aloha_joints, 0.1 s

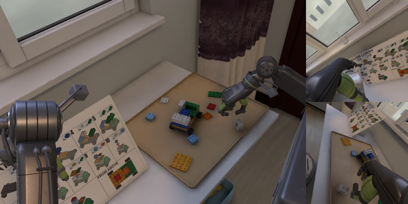R joints -20 40 32 127 72 -86 -31, 315 -353 70, 0 0 -100, 78 63 0, 13, tips 17 28 107, 17 67 108, 6 44 74, -10 40 66, -21 39 59. L joints 95 48 -59 97 70 -98 42, 532 248 366, 0 0 -100, -100 0 0, 96, tips 15 12 123, 21 -106 124, 4 -106 125, -13 -107 122, -28 -104 102. Torso joints 371. Base. Camera 116 385 835, 45 -59 -67, -84 -53 -9
[1.655, 0.840, -1.037, 1.692, 1.220, -1.704, 0.731, 1.00, 0.015, 0.012, 0.123, 0.021, -0.106, 0.124, 0.004, -0.106, 0.125, -0.013, -0.107, 0.122, -0.028, -0.104, 0.102, -0.349, 0.703, 0.563, 2.208, 1.258, -1.493, -0.543, 0.13, 0.017, 0.028, 0.107, 0.017, 0.067, 0.108, 0.006, 0.044, 0.074, -0.010, 0.040, 0.066, -0.021, 0.039, 0.059, 0.371, 0.000, 0.000, 0.000]

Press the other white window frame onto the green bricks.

[1.655, 0.840, -1.038, 1.693, 1.219, -1.703, 0.731, 1.00, 0.015, 0.012, 0.123, 0.021, -0.106, 0.124, 0.004, -0.106, 0.125, -0.013, -0.107, 0.122, -0.028, -0.104, 0.102, -0.434, 0.677, 0.626, 2.203, 1.318, -1.506, -0.665, 0.13, 0.017, 0.028, 0.107, 0.017, 0.066, 0.108, 0.006, 0.044, 0.075, -0.010, 0.040, 0.065, -0.021, 0.039, 0.060, 0.371, 0.000, 0.000, 0.000]
